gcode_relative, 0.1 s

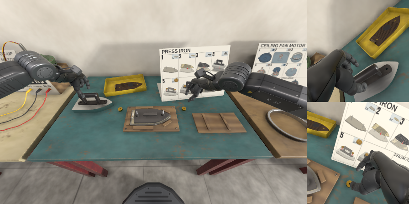R 548 -179 111, -1 30 -95, 100 3 0, 19, tips 15 23 125, 15 71 125, 6 43 74, -10 41 66, -21 39 59. L 576 355 123, 0 0 -100, -100 -2 0, 32, tips 15 -14 125, 15 -79 125, 6 -44 74, -10 -40 66, -21 -39 60. Base. Head 0 37. Camera 164 0 480, 68 0 -73, 0 -100 0

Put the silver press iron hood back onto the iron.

T2 G91 G1 X0.0 Y0.2 Z-8.0 A0.0 B0.0 C0.4 S31.8
